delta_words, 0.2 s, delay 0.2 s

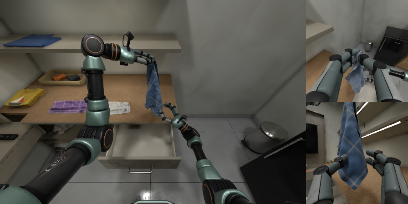R 66 535 477, -71 -42 56, 62 0 79, 43, tips 0 -31 146, 12 30 147, -12 29 147. L -11 238 504, 83 38 41, 44 1 -90, 0, tips 0 5 146, 12 -2 147, -12 -2 147. Base. Head 0 45. Camera 1490, 0 71 70, 100 0 0

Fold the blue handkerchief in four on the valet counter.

R right 0 open 1t500500500i500501500m500500500 L right 0t500472482i500519489m500520488 B500500500 E500500
